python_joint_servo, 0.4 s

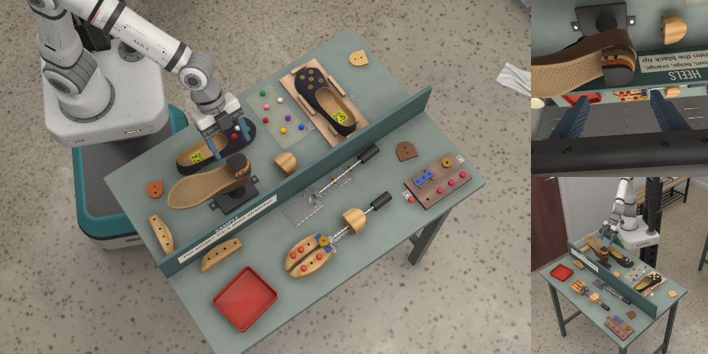R joints -56 5 114 -25 37 49, 392 390 239, 45 20 -87, -41 91 0, 75. Torso joints 439. Camera 1130 405 1766, -39 3 -92, 17 98 -4
arm.servo_j([-0.980, 0.091, 1.995, -0.442, 0.654, 0.861])
arm.gripper.move(0.075)
torso.move(0.439)

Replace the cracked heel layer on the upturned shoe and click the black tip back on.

arm.servo_j([-0.970, 0.122, 1.987, -0.445, 0.639, 0.862])
arm.gripper.move(0.062)
